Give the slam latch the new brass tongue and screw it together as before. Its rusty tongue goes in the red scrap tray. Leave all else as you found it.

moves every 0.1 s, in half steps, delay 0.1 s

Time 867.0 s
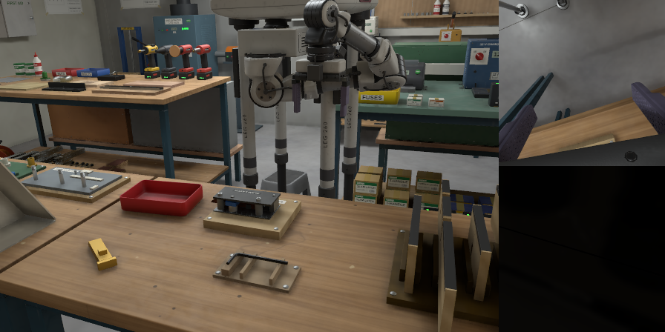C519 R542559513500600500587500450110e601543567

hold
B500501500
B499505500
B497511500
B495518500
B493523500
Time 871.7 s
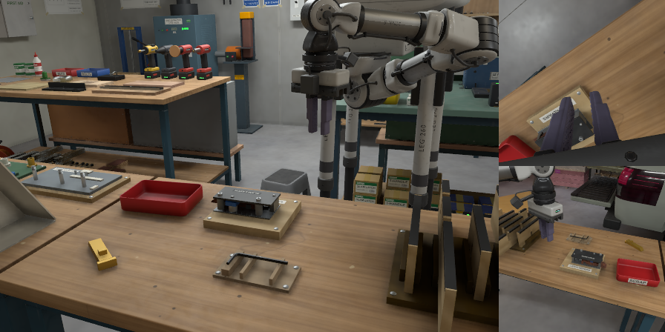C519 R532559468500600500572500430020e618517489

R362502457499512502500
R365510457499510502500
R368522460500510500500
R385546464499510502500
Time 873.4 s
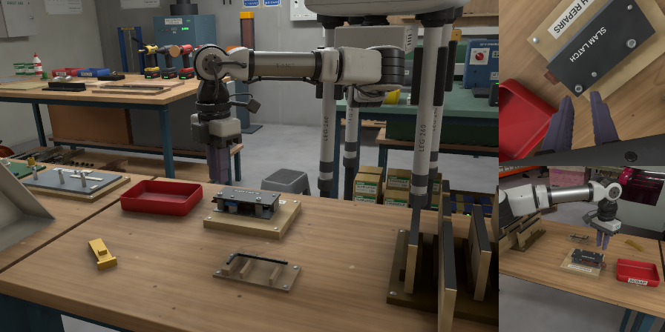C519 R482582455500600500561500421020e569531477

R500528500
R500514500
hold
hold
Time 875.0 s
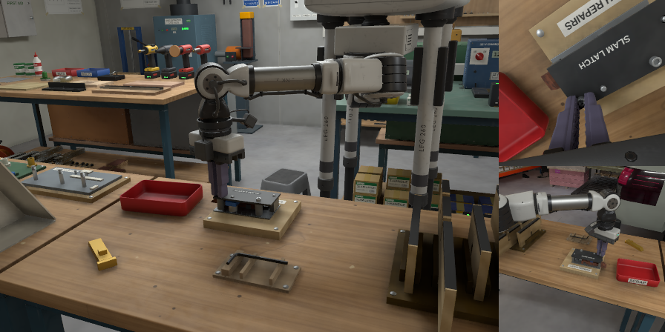C519 R482587455500600500582500443009e570532477

R500500500499370502500
R500500500499370502500
R498500499499370502500
R497500500499368502500
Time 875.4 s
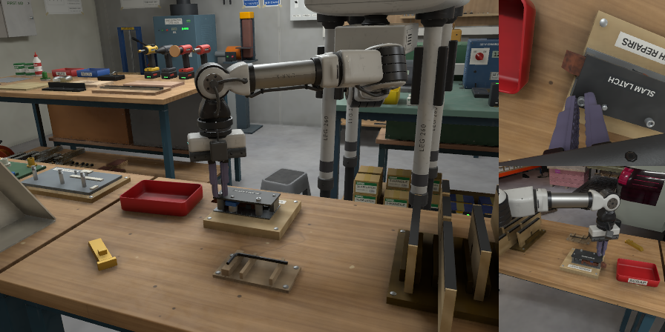C519 R482587455501600500592500539009e569527479

R497500500499368502500
R497500500499370502500
R496500499499370502500e500494503
R497500497497370503500
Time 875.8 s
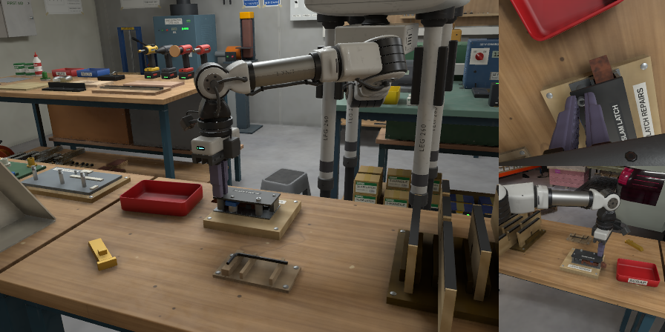C519 R483587456501600501527499596009e569524480

R497500497496370502500e501504498
R497500497496370502500
R495500496496370502500
R495500496496370502500e500502500
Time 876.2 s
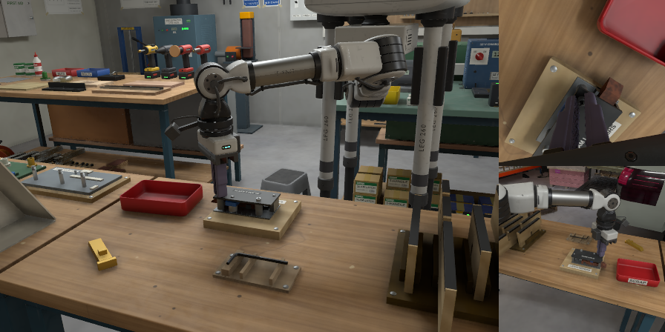C519 R483587456501600501441500581009e569523480

R495500496497368500500
R497500495499368502500e500498500
R498500496496370502500e501502498
R498500496496370502500
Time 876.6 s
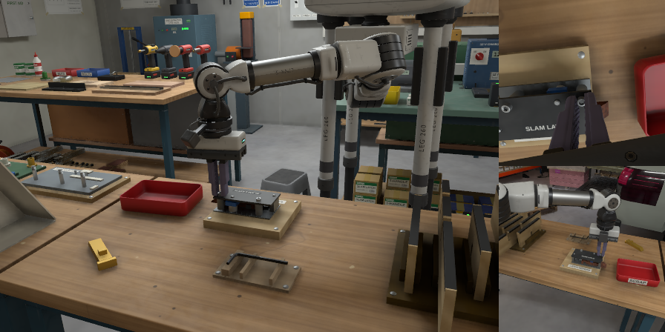C519 R482587456501600501401501516009e568523480

R498500496496370502500e502496501
R498500496499368502500e501504498
R498500496499368502500
R500500494499378502510
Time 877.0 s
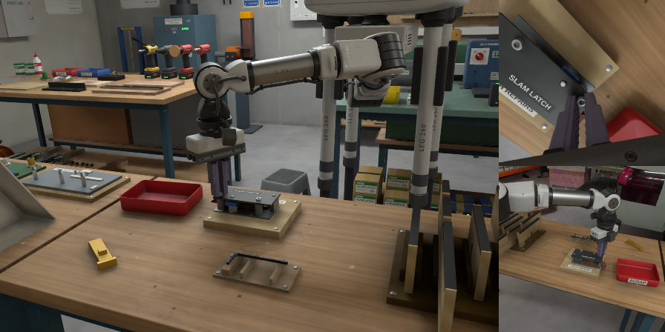C519 R482587456501600500434501425009e569524480

R501500496497420500506
R501500496497466500500
hold
hold
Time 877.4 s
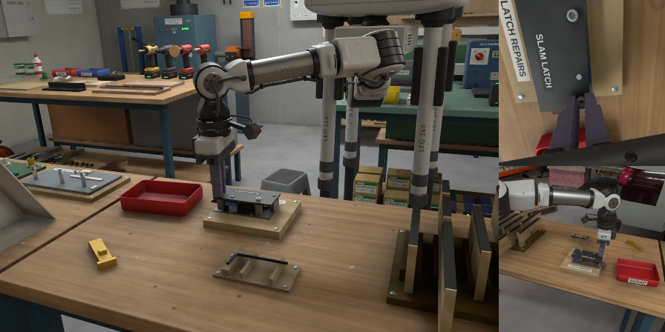C519 R482587455501600500476500403015e568522481

hold
R499500502500508500500
R500500500500550500500
R500500500500596500500
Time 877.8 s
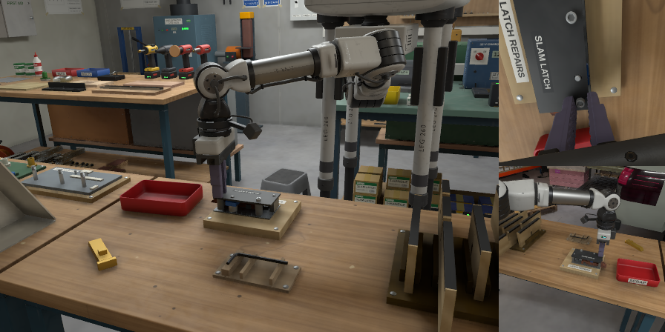C519 R482587455501600500474500403015e568522481

R500500500500624500500
R500500500501630498500
R500500500501630498500
R500500500501630498500
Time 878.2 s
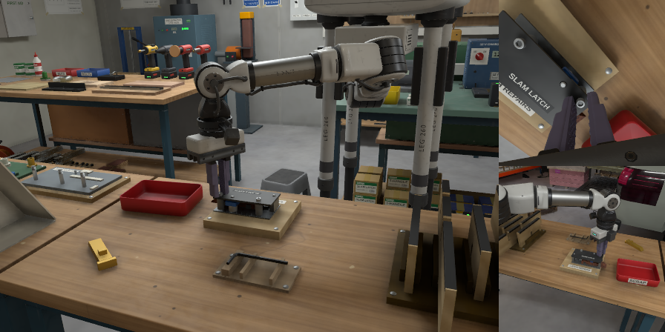C519 R482587455500600500415500447015e569525479

R500502500500630500500
R502502501500630500500
R502500501500630500500
R500500500501630498500
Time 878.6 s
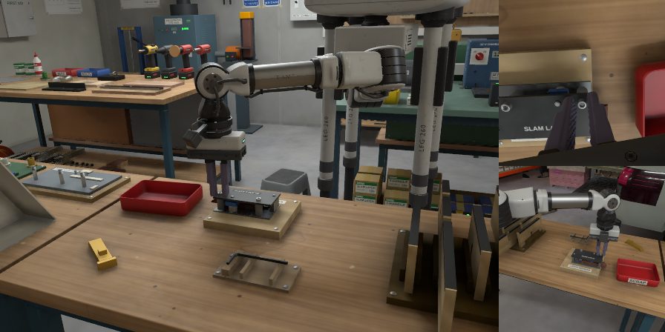C519 R482587455500600500405500533015e570529478

R500500500501630498500
R500500500500630500500
R500500500500632500500
R500500500501632498500
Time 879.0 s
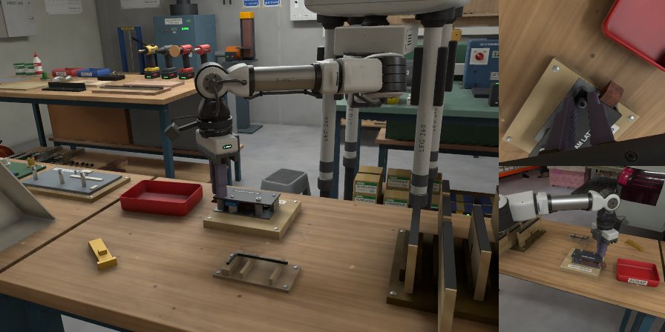C519 R482587456500600499477501597015e570534477

R500500500501630498500
R500502500501630498500
R500500500500630500500
R500500500500630500500
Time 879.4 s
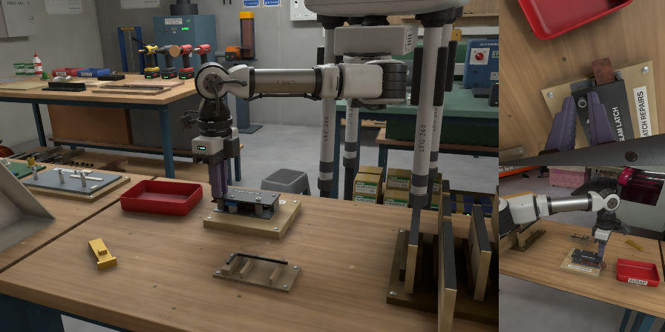C519 R482587456500600500553500585015e570536476

R500500500501630498500
R500500500501630498500
R500500500501630498500
R502500501500630500500
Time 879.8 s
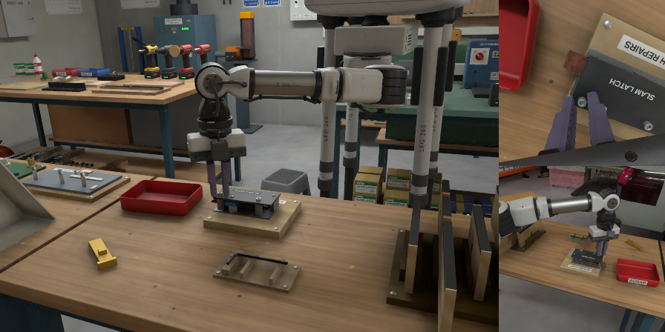C519 R482587455500600500600500501015e570538476

R500500500500632500500
R500500500500624500492
R500502500501580498500
R500500500500534500500
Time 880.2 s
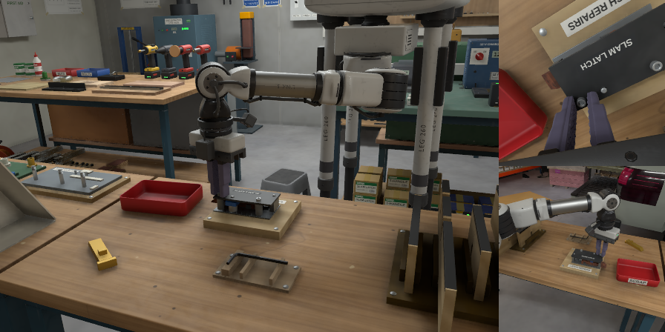C519 R482587456500600500572500431015e570540476

R500500500
hold
hold
R500500500498500499496
hold
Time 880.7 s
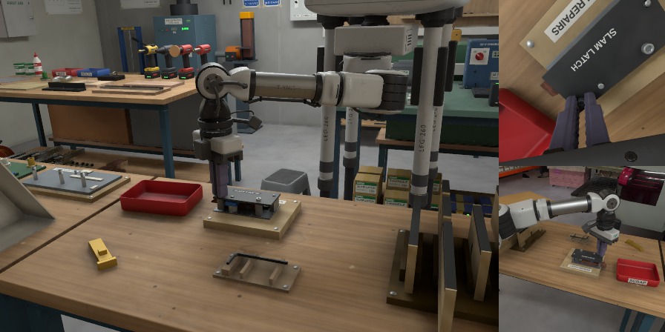C519 R482587456500600500561500421009e570540476

hold
R500500500500450500500
R500498500500400500500
R500498500500372500500
R500498500500376500500e497498500
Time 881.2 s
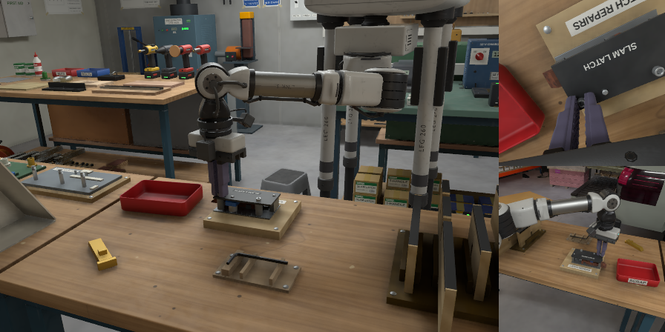C519 R482587456500600500593500463009e570539476

R500500500499402502500
R500500500499432502500
R500500500500452500500
R500500500500458500500
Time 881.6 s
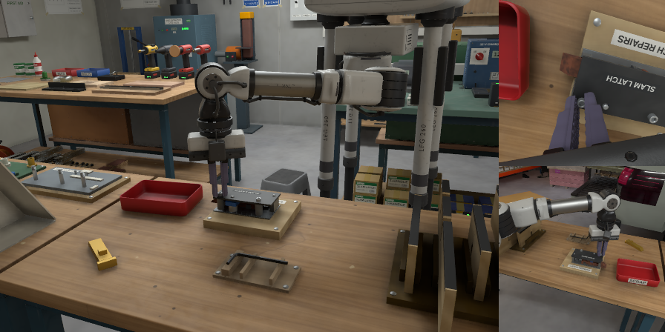C519 R482587456500600500599500513009e570539476

R500500500500458500500
R500498500500452500500
R500498500499424502500
R500498500499394502500
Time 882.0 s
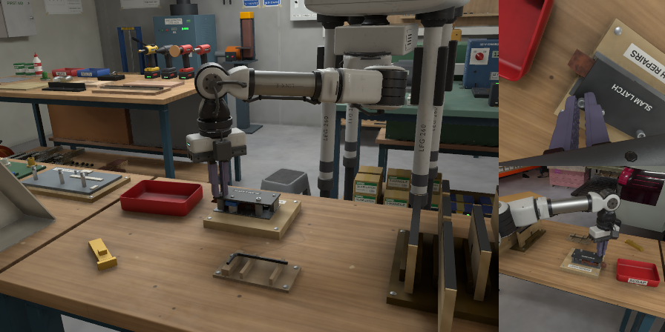C519 R482587456501600500590499544009e570538476

R500498500499374502500
R500498500499370502500
R500498500499370502500
R500498500497370500500
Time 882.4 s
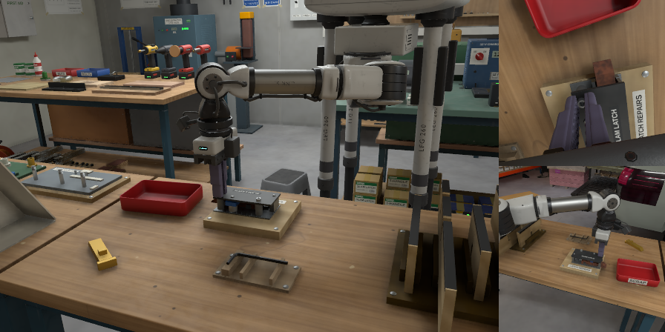C519 R482587456500600500516500599009e570535476

R500498500497370500500
R500498500499368502500
R500498500499368502500
R500498500499374502500
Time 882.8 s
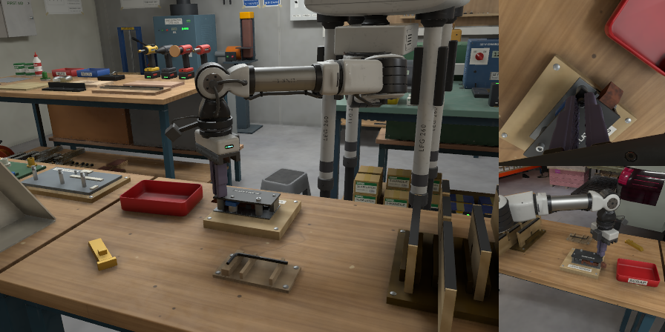C519 R482587456500600500441500581009e570533477

R500498500500404500500
R500498500500434500500
R500498500500452500500
R500498500500456500500
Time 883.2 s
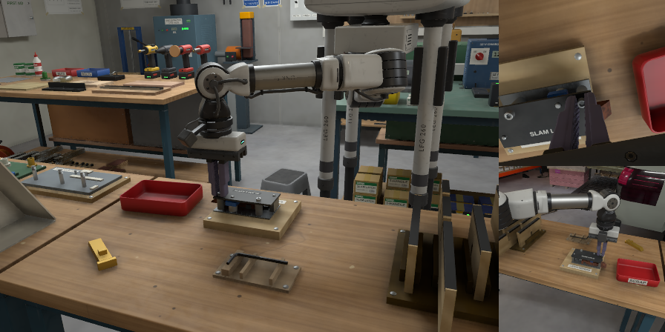C519 R482587456500600500404500528009e570530478

R500498500499458502500
R500498500499452502500
R500498500500424500500
R500498500500394500500
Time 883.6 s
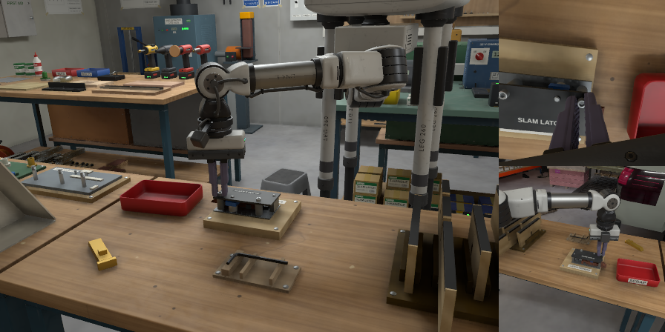C519 R482587456500600500400500491009e570528478

R500498500499376502500
R500498500499370502500
R500498500499370502500
R500498500499378502510
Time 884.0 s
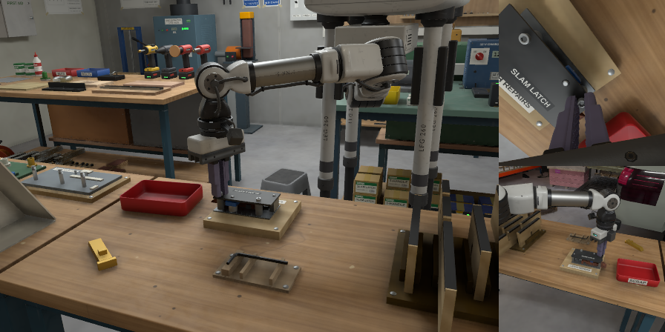C519 R482587456500600500443500418009e569524480

R500498500500420500506
R500498500500464500500
hold
R500500500498508499500
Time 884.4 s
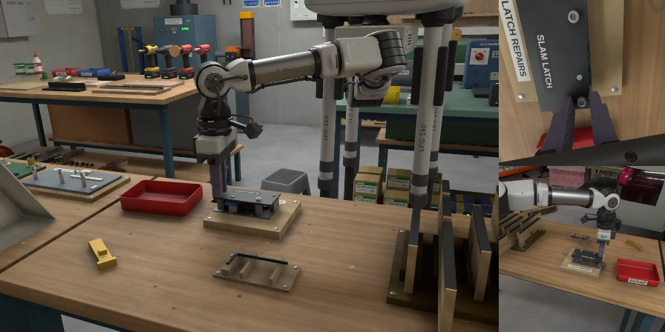C519 R482587456500600500476500403015e569522480

R500500500498552499500
R500500500500596500500
R501502498501624498500
R500500500501630498500
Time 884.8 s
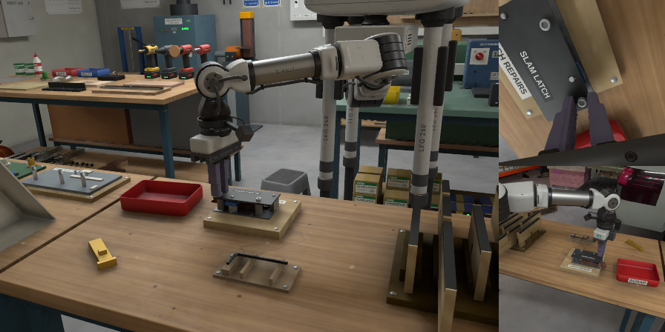C519 R482587456500600500429500429015e569525479

R499500502501630498500
R500500500500630500500
R501500498500630500500
R501502498500632500500
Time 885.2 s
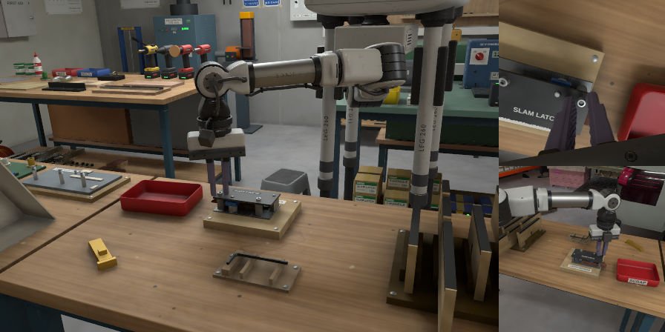C519 R482587456500600499401500511015e570529478

R500500500501630498500
R500502500501630498500
R500500500501630498500
R500500500500630500500
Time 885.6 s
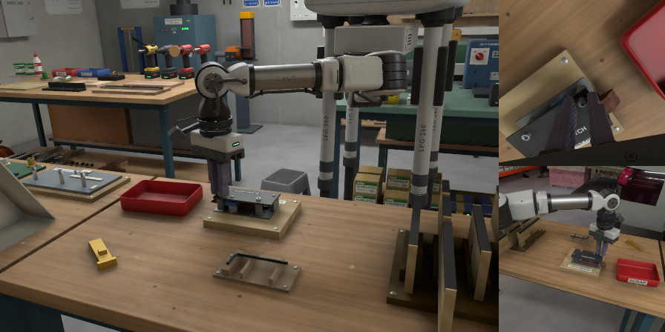C519 R482587456500600500446501584015e570532477

R500500500500630500500
R500500500501630498500
R500500500501632498500
R499500502501632498500
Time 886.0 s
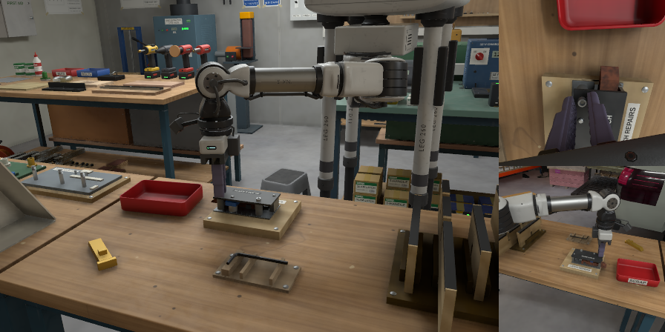C519 R482587456500600500533500595015e570535476

R500500500500630500500
R500500500500630500500
R500500500501630498500
R500500500501630498500
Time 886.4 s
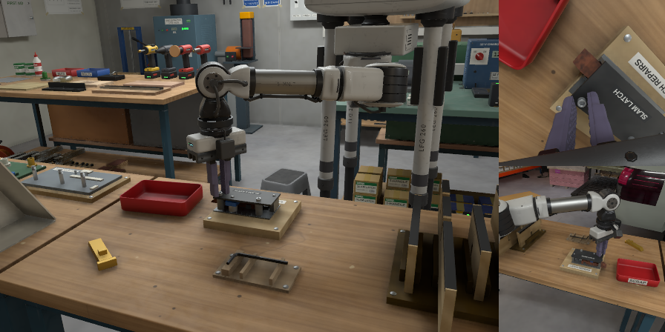C519 R482587456500600500594500534015e570537476

R500500500501630498500
R500500500500630500500
R500500500500630500500
R500500500500622500492
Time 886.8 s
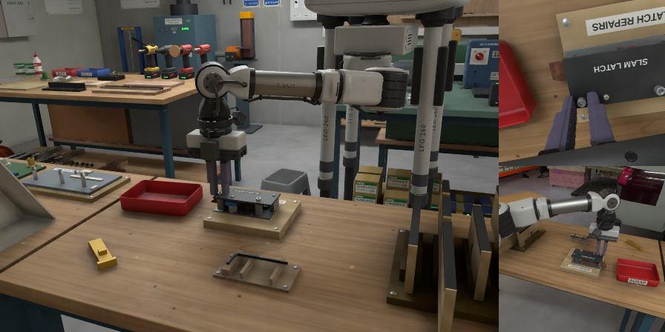C519 R482587456500600500585500448015e570539476

R500500500501582498500
R500500500
hold
hold
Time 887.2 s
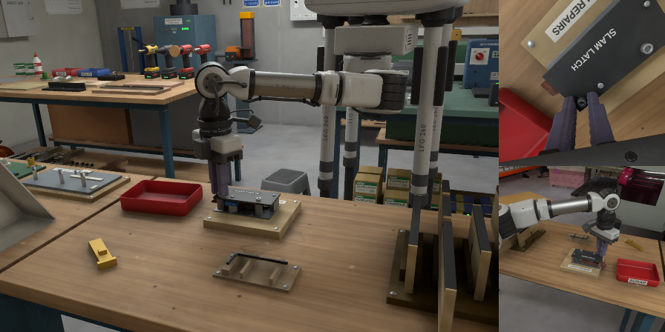C519 R482587456500600500561500421009e569540476

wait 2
R500500500500500500497
R500500500500502500497
R500500500500500500497
R500500500500500500497
R500500500498500499497
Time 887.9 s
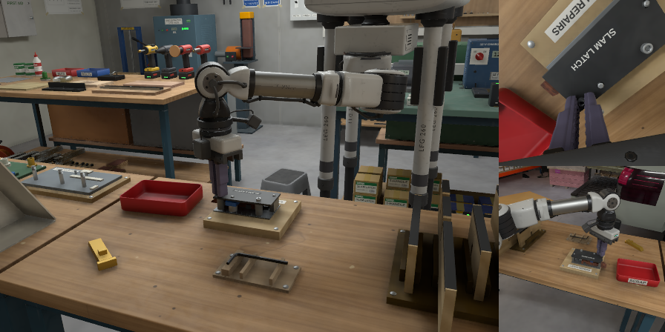C519 R482587456500600500561500421009e569540476

R500500500497474500497
R500500500499426502500
R500500500499386502500e500498500
R500500500500372500497
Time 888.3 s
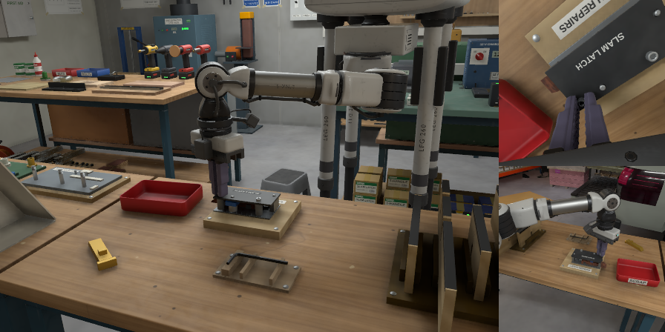C519 R482587456500600499576499435009e570539476

R500500500500370500497
R500500500499370502497
R500500500499370502497
R500500500499370502500
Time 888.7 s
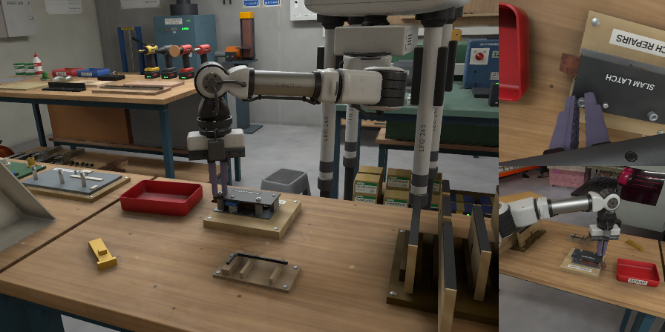C519 R482587456501600500598499518009e569538476

R500500500499370502497
R500500500499368502497
R500500500499368502500
R500500500499370502497
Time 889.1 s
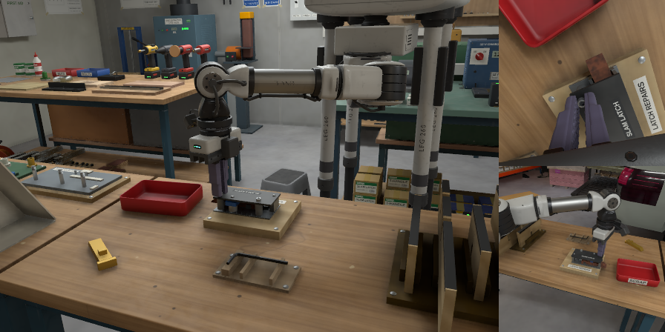C519 R482587456501600500547500588009e570536476

R500500500499370502497
R500500500499370502497
R500500500499370502497
R500500500499370502497
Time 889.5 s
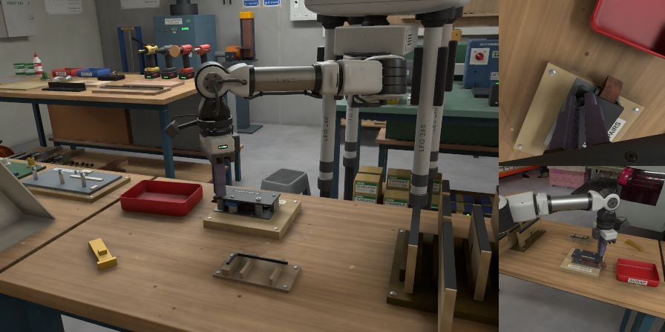C519 R482587456500600500461500592009e570533477

R500500500499370502497
R500500500499370502497
R500500500500368500497
R500500500500368500497
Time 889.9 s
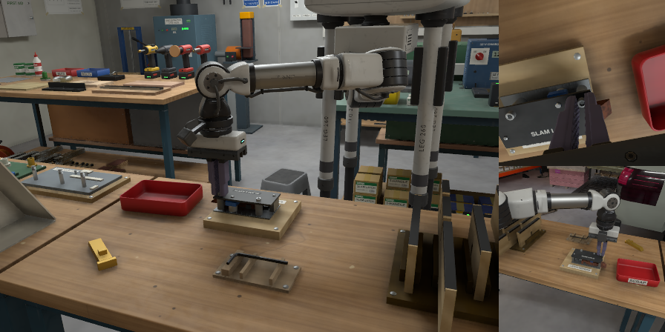C519 R482587456500600500404500527009e570529478

R500500500499370502497
R500498500499370502497
R500498500500370500500e498484506
R500498500500370500497
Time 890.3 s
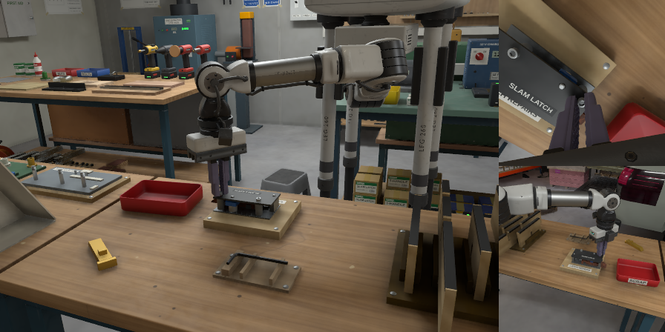C519 R482587456500600500426500433009e569524480

R500498500500396500506
R500498500500444500500
R500498500500482500500
hold
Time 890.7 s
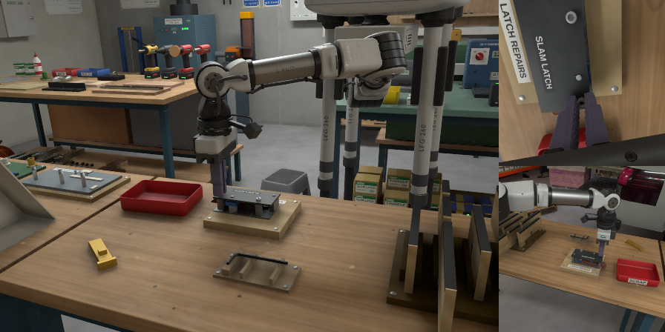C519 R482587456500600500475500403009e569522480

hold
R500500500
R500502500500528500500
R500502500500576500500
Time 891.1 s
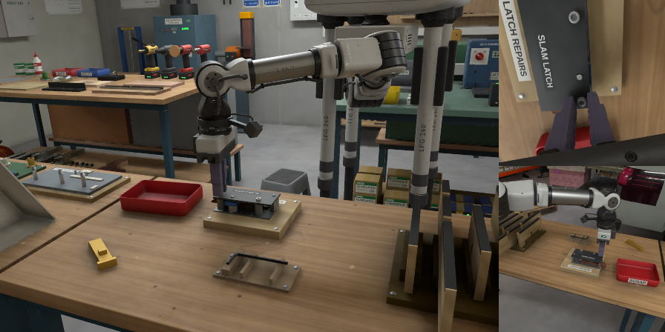C519 R482586456500600500476500403015e569522480

R500500500500614500500
R500500500500628500500
R500500500501630498500
R500502500500630497500
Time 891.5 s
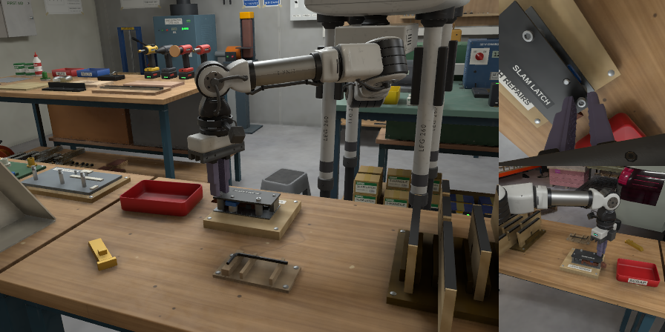C519 R482587456500600500415500447015e570527479

R500500500500630500500
R500502500500630500500
R501500498500630500500
R500502500501630498500
